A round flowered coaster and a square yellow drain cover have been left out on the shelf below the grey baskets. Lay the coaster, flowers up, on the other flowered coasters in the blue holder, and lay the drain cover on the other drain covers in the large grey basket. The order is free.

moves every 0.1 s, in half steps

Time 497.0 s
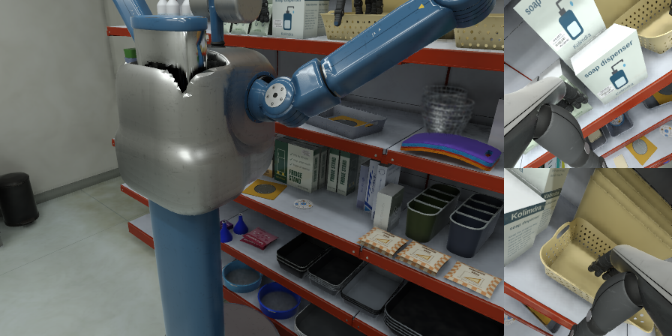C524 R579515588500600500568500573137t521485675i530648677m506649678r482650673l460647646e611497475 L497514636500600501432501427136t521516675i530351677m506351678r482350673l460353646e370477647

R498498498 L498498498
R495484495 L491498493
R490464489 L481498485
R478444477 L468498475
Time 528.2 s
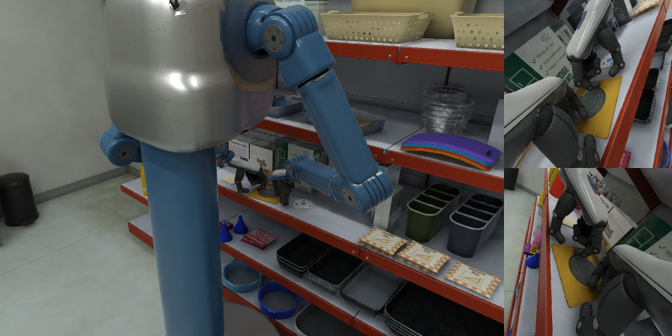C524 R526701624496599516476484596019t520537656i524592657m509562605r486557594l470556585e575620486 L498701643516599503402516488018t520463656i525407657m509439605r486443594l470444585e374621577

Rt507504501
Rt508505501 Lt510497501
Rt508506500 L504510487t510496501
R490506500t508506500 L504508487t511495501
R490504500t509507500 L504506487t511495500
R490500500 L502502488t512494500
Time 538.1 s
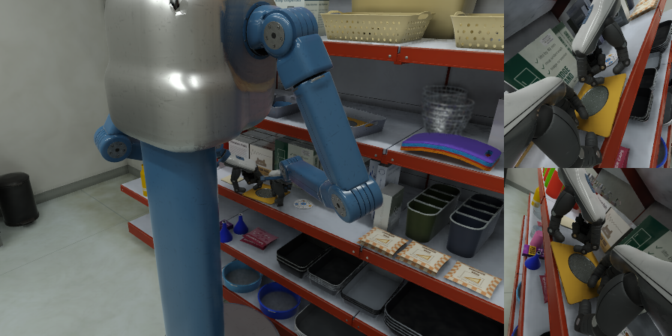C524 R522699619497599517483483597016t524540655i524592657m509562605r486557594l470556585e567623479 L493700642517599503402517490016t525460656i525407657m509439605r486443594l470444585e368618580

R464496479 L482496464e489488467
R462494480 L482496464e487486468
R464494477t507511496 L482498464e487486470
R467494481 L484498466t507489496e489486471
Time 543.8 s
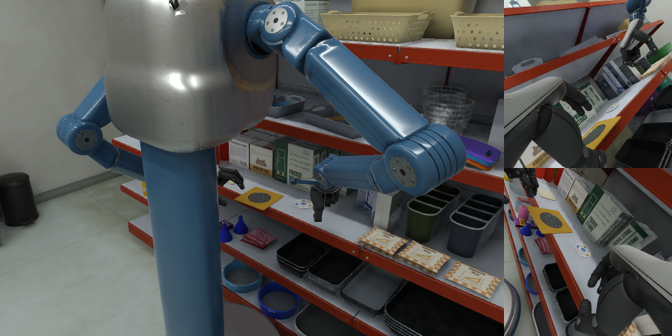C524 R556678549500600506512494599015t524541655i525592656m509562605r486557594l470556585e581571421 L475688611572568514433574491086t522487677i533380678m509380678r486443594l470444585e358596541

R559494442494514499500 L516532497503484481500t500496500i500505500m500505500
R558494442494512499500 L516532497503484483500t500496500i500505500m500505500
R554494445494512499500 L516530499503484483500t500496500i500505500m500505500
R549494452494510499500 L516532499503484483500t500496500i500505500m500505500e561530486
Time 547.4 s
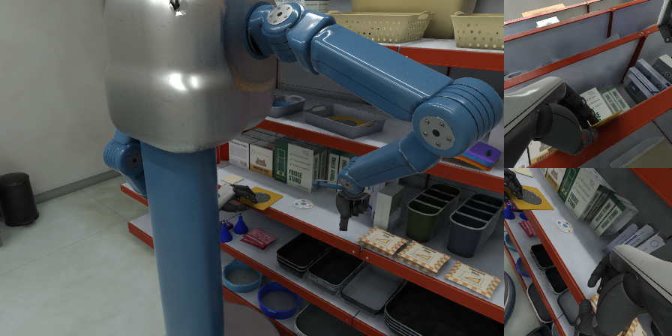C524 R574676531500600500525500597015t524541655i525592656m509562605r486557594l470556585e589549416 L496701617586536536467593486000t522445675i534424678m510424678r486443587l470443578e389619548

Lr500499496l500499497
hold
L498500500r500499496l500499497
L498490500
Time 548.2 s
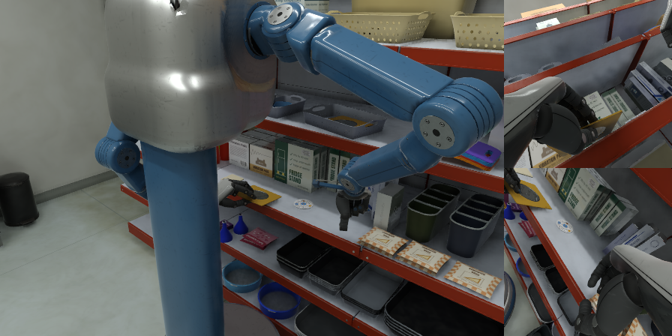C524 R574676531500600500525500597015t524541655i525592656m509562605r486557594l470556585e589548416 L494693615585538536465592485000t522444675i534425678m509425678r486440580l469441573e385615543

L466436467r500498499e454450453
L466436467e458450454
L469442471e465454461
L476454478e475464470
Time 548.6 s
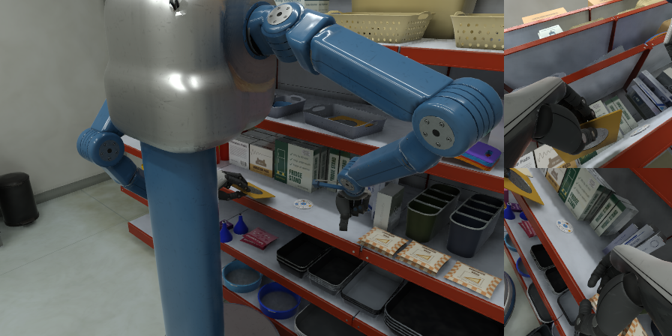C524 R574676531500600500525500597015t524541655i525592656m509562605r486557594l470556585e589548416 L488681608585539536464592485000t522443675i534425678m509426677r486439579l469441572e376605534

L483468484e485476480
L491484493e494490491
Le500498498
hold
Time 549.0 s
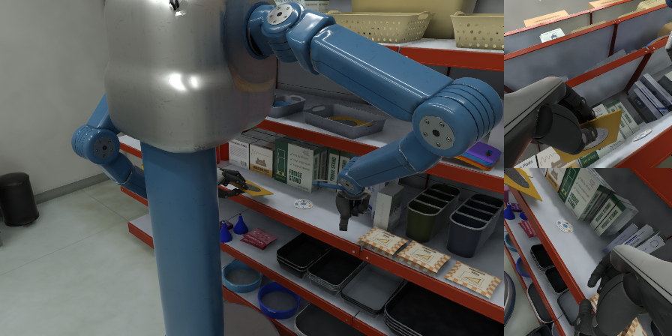C524 R574676531500600500525500597015t524541655i525592656m509562605r486557594l470556585e589548416 L486678606585538536465592485000t522443675i534425678m509426677r486439579l469441572e374602531

hold
hold
R498496500 L500496502
R498488500e505486503 L498488500e500488500
R498476502e505474503 L498476500e500476500
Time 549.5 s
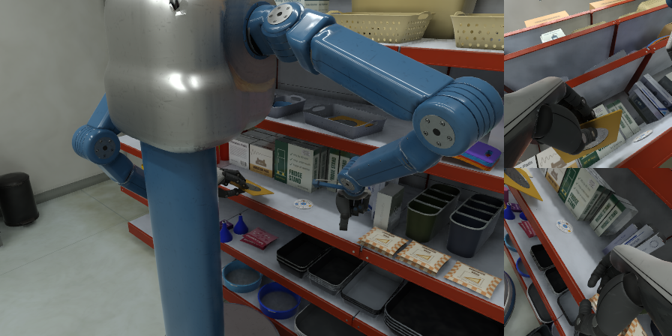C524 R574675531500600500526500597015t524541655i525592656m509562605r486557594l470556585e589548417 L486678606585538536465593485000t522443675i534425678m509426677r486439579l469441572e374601531

R498464502e502464502 L498466500e500464500
R498456500e502456500 L500456502e500458498
R498446500e504446501 L498446502t502477491i496516493e499450494
R500440502e506442501 L498442500e497446492
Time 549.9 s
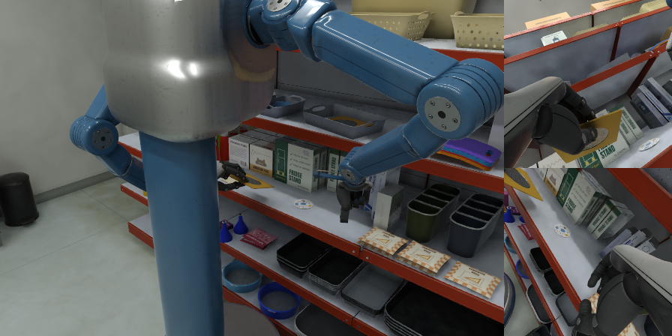C524 R574667531500600500525500597015t524541655i525592656m509562605r486557594l470556585e590539417 L486669606585538536465593485000t522444675i534425678m509426677r486439579l469441572e374593531

R498446502e504446501 L498448500e499450494
R498452500e502452502 L498454500e500454498
R498456500e500456500 L498454502e500456500
R498456500e500458500 L498456502e500456500
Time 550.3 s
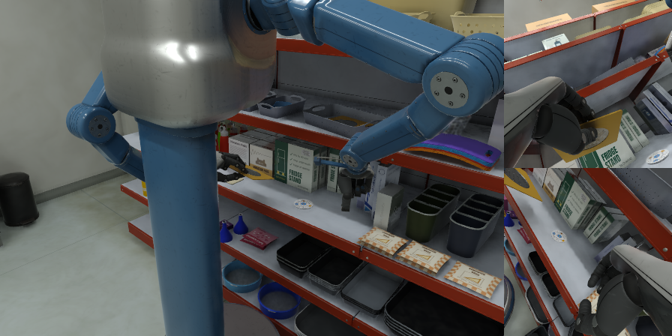C524 R574657531500600500525500597015t524541655i525592656m509562605r486557594l470556585e590529417 L486659606585538536465593485000t522444675i534425678m509426677r486439579l469441572e373583531

R498458502e498460500 L498460502e502458500
R498456502e500458500 L498458500e502456500
R498454502e500454500 L498454500e502454498
R498452500e502452500 L498452500e500452498
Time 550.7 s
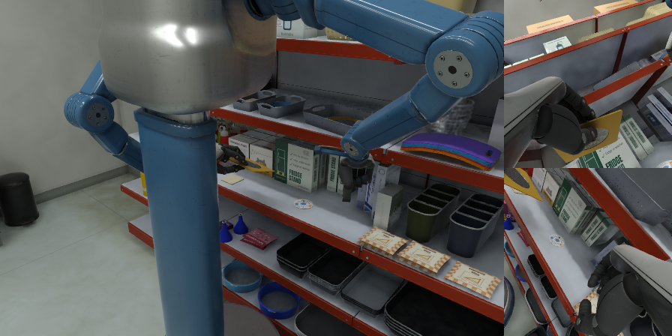C524 R574648531500600500525500597015t524541655i525592656m509562605r486557594l470556585e590520417 L486650606585538536465593485000t522444675i534425678m509426677r486439579l469441572e373574531

R498456500e500456500 L498456502e500456500
R498456500e500456500 L498456502e500456500
R498456502e500456500 L498456502e502456500
R498452502e500454500 L498454500e502454498
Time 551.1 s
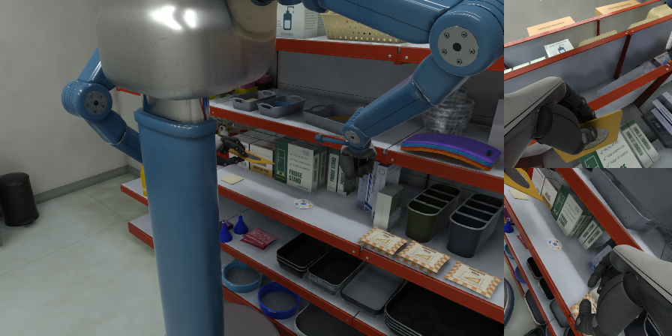C524 R574639531500600500525500597015t524541655i525592656m509562605r486557594l470556585e590511417 L486641606585538536465593485000t522444675i534425678m509426677r486439579l469441572e373565531

R498456502e498456500 L498456500e502456500
R498454500e500456500 L498456502e500454500
R498454500e500454500 L498454502e500454500
R498452502e500454500 L498454502e500454500
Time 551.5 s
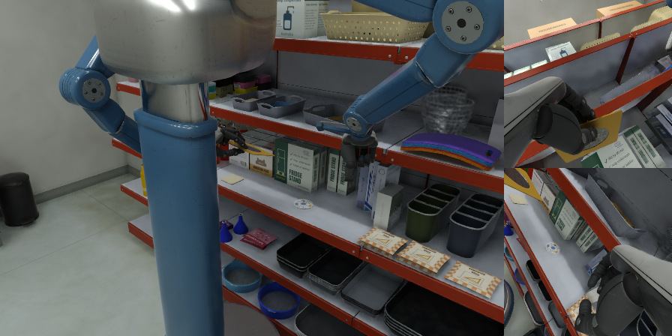C524 R574631531500600500525500597015t524541655i525592656m509562605r486557594l470556585e590502417 L486633606585538536465593485000t522444675i534425678m509426677r486439579l469441572e373556531

R498460502e496460499 L498460500e502458502
R498470502e494470499 L498470500e505464503
R498482502e496482499 L500482500e505478503
L500492502e502492502
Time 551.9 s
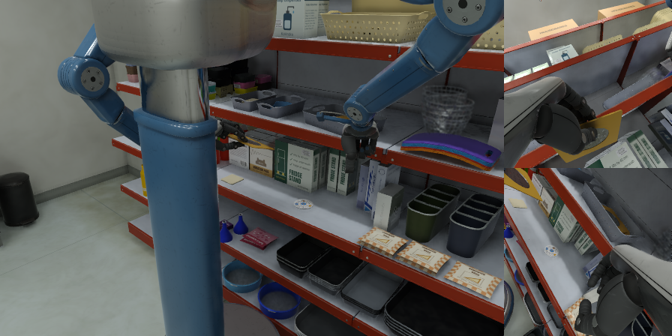C524 R574624531500600500525500597015t524541655i525592656m509562605r486557594l470556585e589496417 L486626606585538536465593485000t522444675i534425678m509426677r486439579l469441572e374549531

Le500500498
R498498500
hold
hold
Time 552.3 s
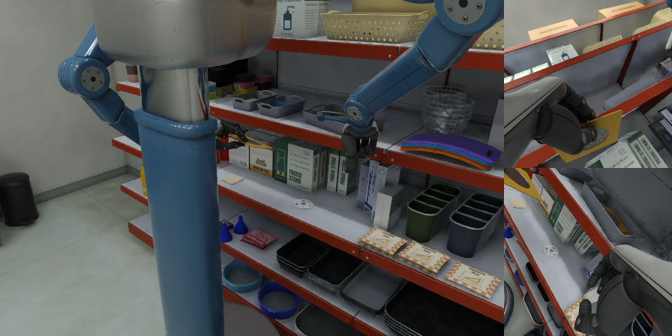C524 R574624531500600500525500597015t524541655i525592656m509562605r486557594l470556585e589496417 L486626606585538536465593485000t522444675i534425678m509426677r486439579l469441572e374549531

L498478498500500498500
L499456496501500494500e490482487
L503430491500500490500e483472481
L504414489500500488500e482468477
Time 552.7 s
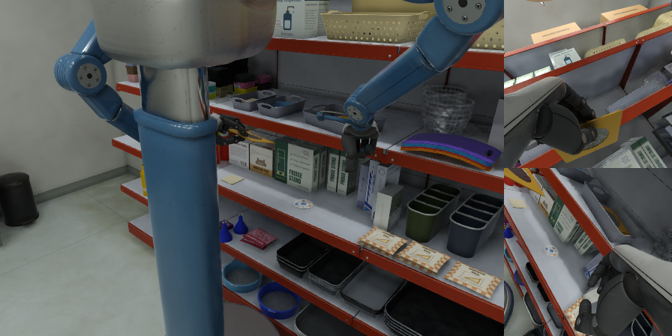C524 R574624531500600500525500597015t524541655i525592656m509562605r486557594l470556585e589496417 L487618605586535536468594486000t522444675i534425678m509426677r486439579l469441572e372546529

L506398487502502486500e481462471
L510392486502502486500e483462472
L522392486501502484500e488470476
L538400484500504486500e487480492
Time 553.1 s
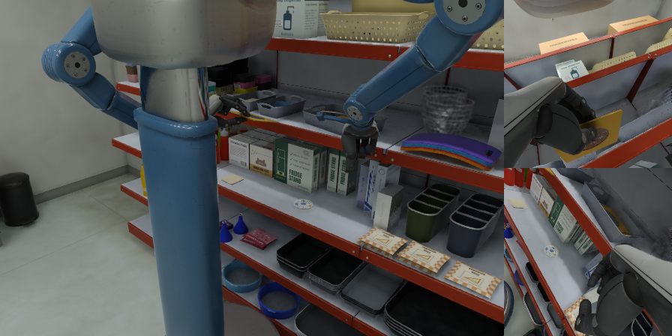C524 R574624531500600500525500597015t524541655i525592656m509562605r486557594l470556585e589496417 L490597602589528535475596486000t522444675i534425678m509426677r486439579l469441572e368538524

L560414482500506488500e494498503
L576428482498508490500e509512507
L592452483499508492500e528532510
L603470483497510496500e525548532
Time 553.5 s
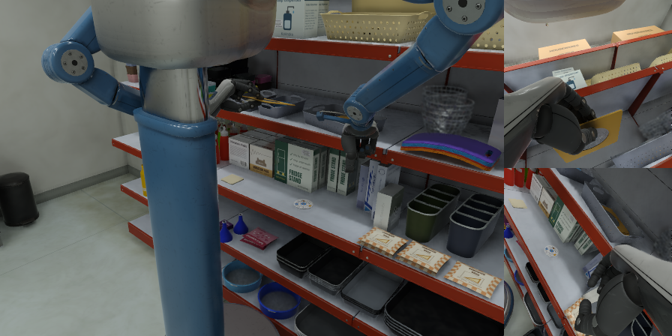C524 R574624531500600500525500597015t524541655i525592656m509562605r486557594l470556585e589496417 L505582598592523531480597486000t522444675i534425678m509426677r486439579l469441572e369539524

L609488484498510498500e516564562
R498498502 L609500486496512503500i495517493e513572581
L609508486496512503500e523572581
L607508487497512505500e537570577
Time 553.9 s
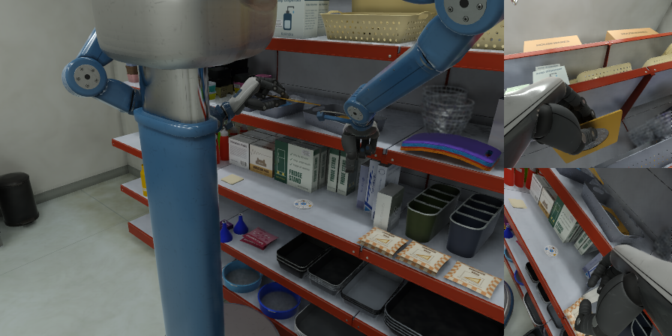C524 R574624531500600500525500597015t524541655i525592656m509562605r486557594l470556585e589496417 L528581595594524524479597485000t522444675i533425678m509426677r486439579l469441572e373553537

L609508484497512505500e550566569
L607508485497510505500e557564564
L601506484499510504500e562556555
L587506486499510504500e555546550
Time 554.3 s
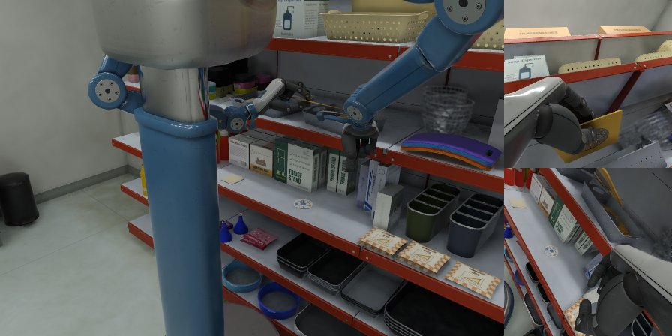C524 R574624531500600500525500597015t524541655i525592656m509562605r486557594l470556585e589496417 L550583592595527517476596485000t521444675i533425678m509426677r486439579l469441572e384565549

L565504489499508504500e545534539
L542502495498506502500e531524527
L518502497e516512514
Le507504507
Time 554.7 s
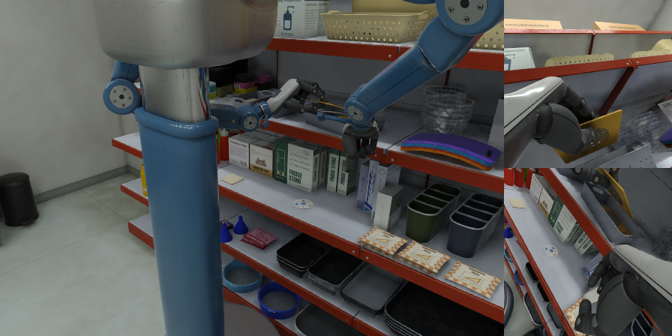C524 R575624531500600500525500597015t524541655i525592656m509562605r486557594l470556585e589496417 L560584591595529513473595485000t521444675i533425678m509426677r486439579l469441572e391570555

hold
L496498501
Lt503478492
L507498507498500502500
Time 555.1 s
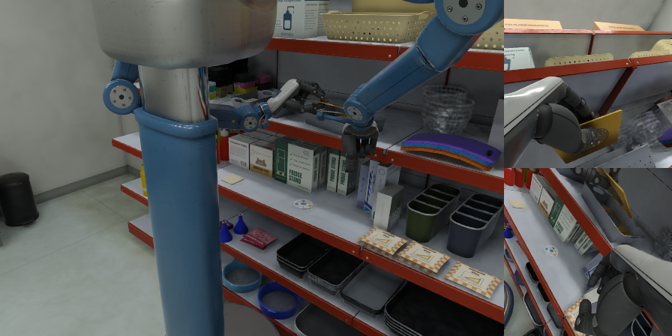C524 R574624531500600500525500597015t524541655i525592656m509562605r486557594l470556585e589496417 L560584590595529513473595485000t521444675i533425678m509426677r486439579l469441572e391570556

L523500519495500507500e522508498
L544500533492500511500e541514502
L560502547488502516500e556520511
L565504550487502518500e559524525
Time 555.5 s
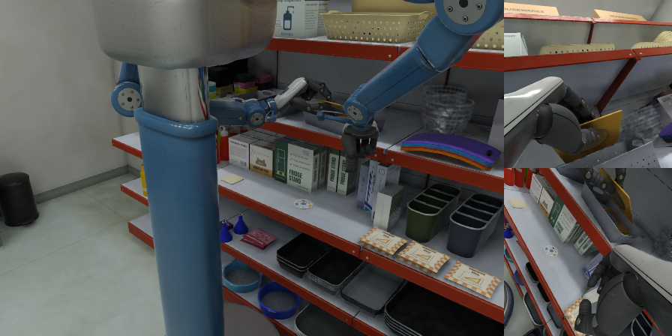C524 R574624531500600500525500597015t524541655i525592656m509562605r486557594l470556585e589496417 L568585596593536510467592480000t521444675i533426678m509426677r486439579l469441572e398573557

L558510547487500520500e550524536
L542514536488500516500e538520534
L524516522492500511500
L508516509496500511500
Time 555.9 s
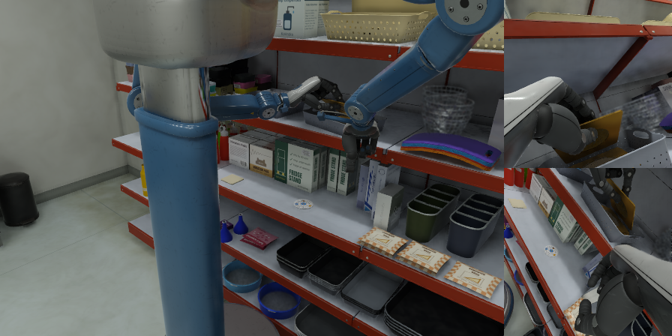C524 R575624531500600500525500597015t524541655i525592656m509562605r486557594l470556585e589496417 L578589604588547506457586472000t521444675i533426678m509426677r486439579l469441572e406577565

L500512500498502514500
L496506499501504516500
L496504499501504518500
L496504499501506518500
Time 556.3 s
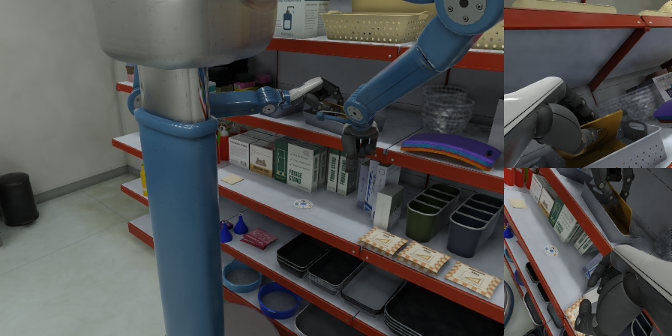C524 R574624531500600500525500597015t524541655i525592656m509562605r486557594l470556585e589496417 L579591604583556504447580472000t521445675i533426678m509426677r486439579l469441572e403579578

L496504499501506518500e493508623
L494502501501506518500
L494504499501506520500
L494504499501506518500t503475490m498512494
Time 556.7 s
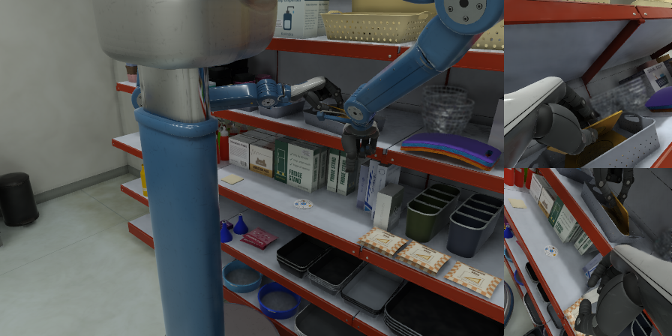C524 R575624531500600500525500597015t524541655i525592656m509562605r486557594l470556585e589496417 L578593603575566501437573475000t521446676i533426678m509426677r486439579l469441572e402580601

L494504499501504516500
L493504497502504512500
L495504497501502508500
hold
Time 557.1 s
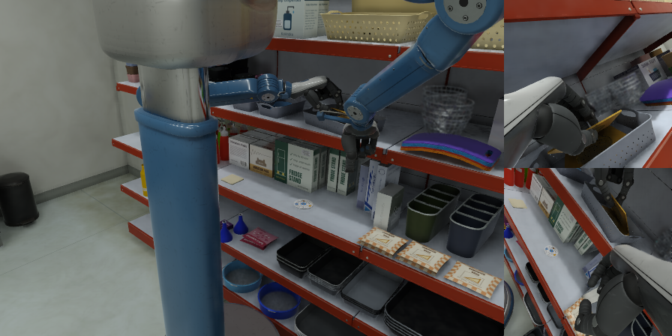C524 R574624531500600500525500597015t524541655i525592656m509562605r486557594l470556585e589496417 L577593603571570501432570477000t521447676i533426678m508426677r486439579l469441572e403579611

hold
Lt502487496i498508497m500506497
Lt499500500i500501500m500501500
Lt500501500i500499500m500499500
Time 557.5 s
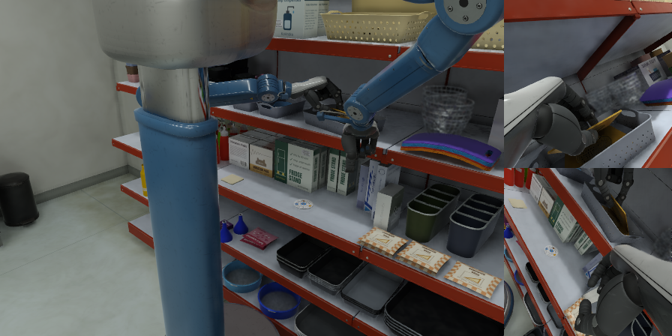C524 R574624531500600500525500597015t524541655i525592656m509562605r486557594l470556585e589496417 L577594603571570500432569476001t521448676i533426678m508426678r486439579l469441572e403579611

hold
Lt500499499i500499500m500499500
Li500499500m500499500
Lt500503499i500494500m500494500r500500501l500500501
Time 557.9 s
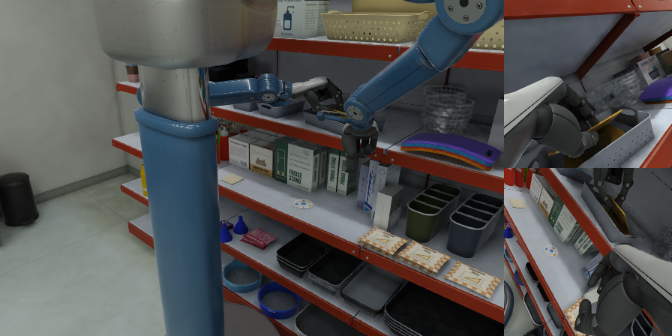C524 R574624531500600500525500597015t524541655i525592656m509562605r486557594l470556585e589496417 L577594603570571500431568476005t521450676i533424678m508424678r486439579l469441572e404579612

Lt501508500i501487500m500487500r500501502l500501502
Lt501513500i500481500m501484500r500503508l501503507
Lt501512501m501486500r500502505l501502505
Lt500510500i500491500m501491500r500502509l501502507
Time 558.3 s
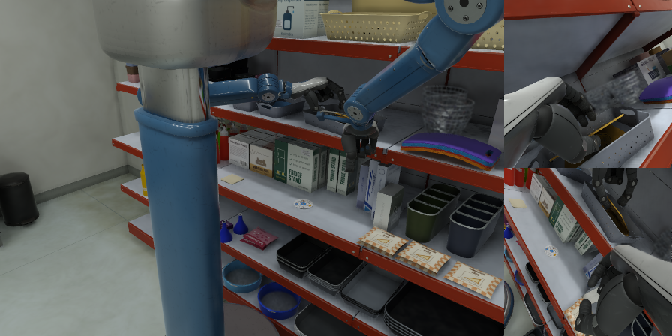C524 R574624531500600500525500597015t524541655i525592656m509562605r486557594l470556585e589496417 L577594603570571500431568476034t521462676i533406678m508408678r486441586l469443578e404579613

Lr500501507l501501506
Lm500498500r500501507
Lr500500503
L496496499t500500501r500500501l500500501
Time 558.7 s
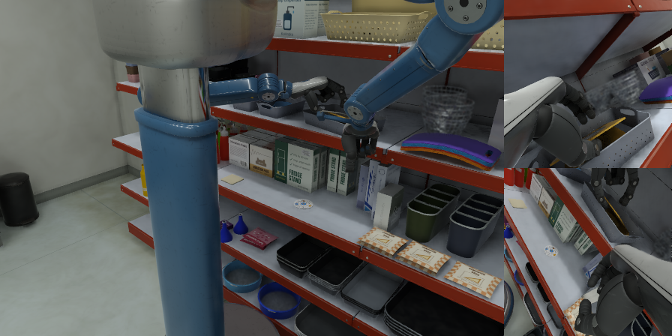C524 R574624531500600500525500597015t524541655i525592656m509562605r486557594l470556585e589496417 L578594603570571500431568476042t521467676i534403678m509403678r486443593l470444584e404579613

L496490499
L494486499
L491484497
L487486494
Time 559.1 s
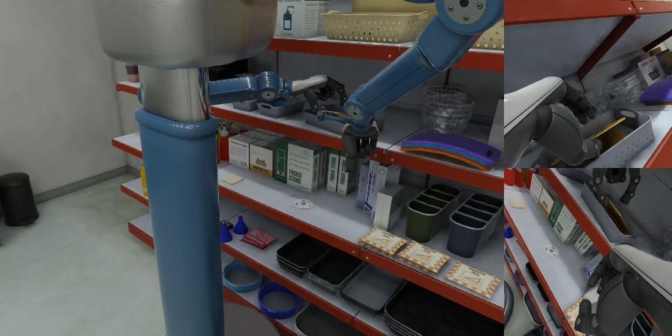C524 R574624531500600500525500597015t524541655i525592656m509562605r486557594l470556585e589496417 L577592603570571500431568476043t521467677i534403678m509403678r486443593l469444584e404579614

L480488489
L475490484
L471492480
L468488479e477496483
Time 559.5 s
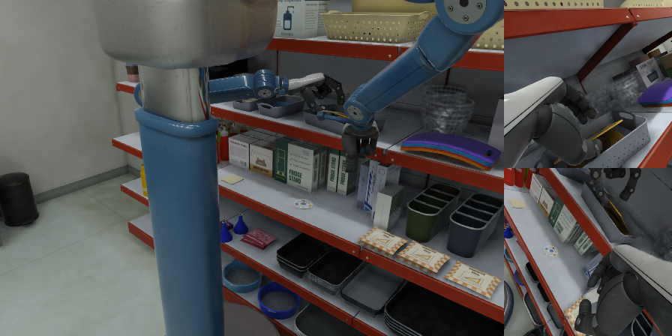C524 R574624531500600500525500597015t524541655i525592656m509562605r486557594l470556585e589496417 L573590600570571500431568476043t521467677i534403678m509403678r486443593l469444584e400578612

L464480477e473494484
L459466472e469494485
L450458464t500499500e463492486
L444452456t500498500e460490480
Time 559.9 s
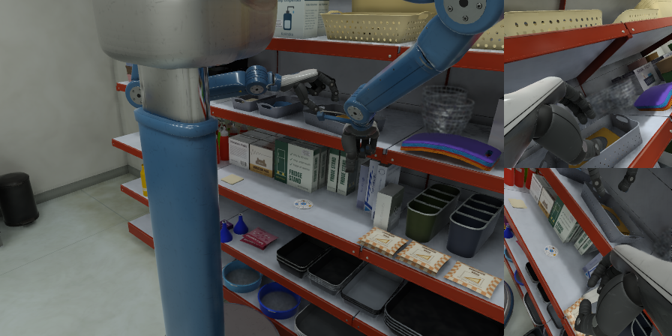C524 R574624531500600500525500597015t524541655i525592656m509562605r486557594l470556585e589496417 L565585594570571500431568476042t521467677i534403678m509403678r486443593l469444584e393577609

L441452451t500497500e457490471
L448460454e462490468
L460470464e472492474
L474482478e484494486
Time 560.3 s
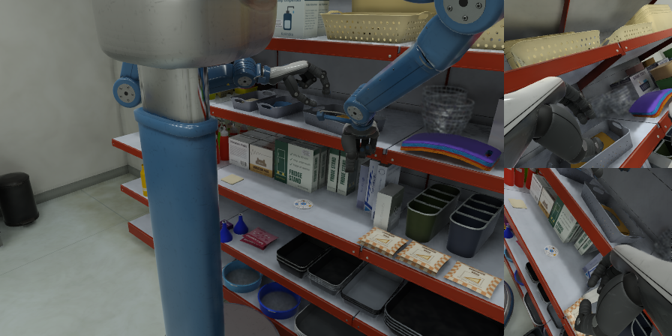C524 R574624531500600500525500597015t524541655i525592656m509562605r486557594l470556585e589496417 L556577585570571501431568476040t521464677i534403678m509403678r486443593l469444584e385574603

Le495500495
hold
hold
hold
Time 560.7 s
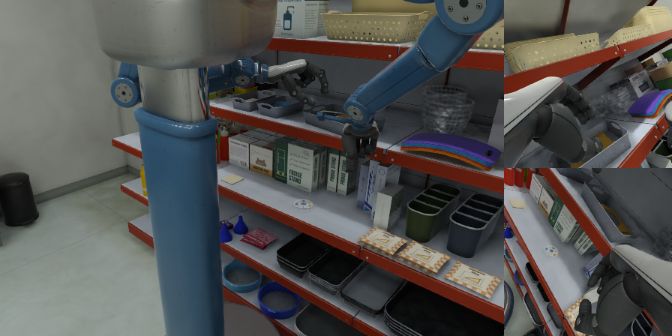C524 R575624531500600500525500597015t524541655i525592656m509562605r486557594l470556585e589496417 L555576584570572500431568476040t521464677i534403678m509403678r486443593l469444584e384574602

hold
hold
L493496497
L493496497
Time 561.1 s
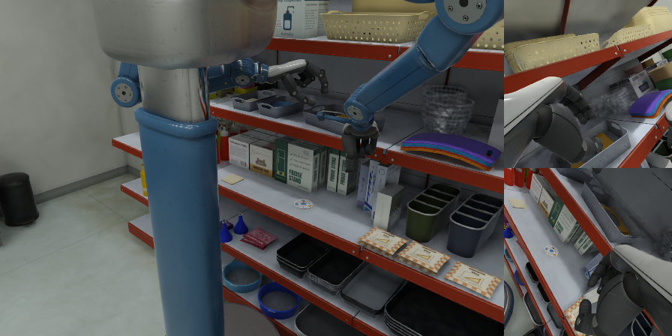C524 R574624531500600500525500597015t524541655i525592656m509562605r486557594l470556585e589496417 L554576584570571500431568476040t521464677i534403678m509403678r486443593l469444584e384574602

hold
hold
L482514503503498506500t500501500i500499500m500499500
L466530505504494512500t500504500i500496500m500496500
